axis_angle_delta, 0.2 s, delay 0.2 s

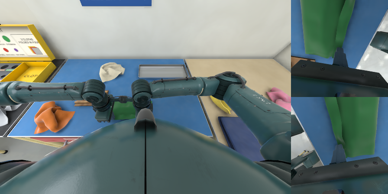R 302 16 820, 0 1 -100, 100 -1 0, 0. L 303 166 820, 1 0 -100, -100 1 -1, 0. Base. Head 0 54. Camera 102 0 1275, 58 0 -81, 0 -100 0

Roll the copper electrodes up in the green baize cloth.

right position: 0.0 0.0 -0.7
left position: 0.0 0.0 -0.7
base: 0.0 0.0 0.0
